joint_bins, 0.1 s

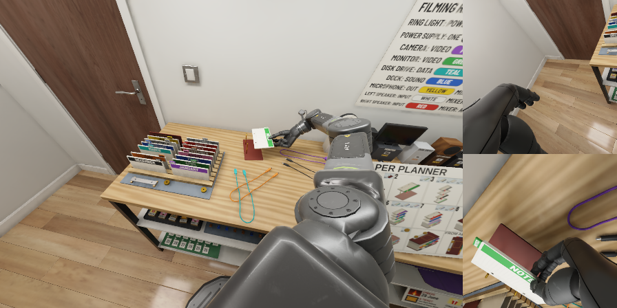R joints 57 80 -87 33 -21 81 -111, 376 -657 93, 68 73 -13, -9 -9 -99, 0, tips 15 40 124, 24 54 125, 6 54 125, -10 43 55, -22 42 51. L joints 32 119 19 117 121 -86 33, 271 339 477, 0 0 -100, -100 0 0, 96, tips 15 12 123, 21 -106 124, 4 -106 125, -13 -107 122, -28 -104 102. Torso joints 308. Base. Head -44 42. Camera 64 -60 584, 52 -51 -69, -69 -72 2

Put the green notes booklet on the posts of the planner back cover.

131 126 129 129 125 127 131 0 128 128 128 128 128 128 128 128 128 128 128 128 128 128 128 128 128 128 128 128 128 128 255 128 128 128 128 128 128 128 128 128 128 128 128 128 128 128 128 128 128 128 128 128
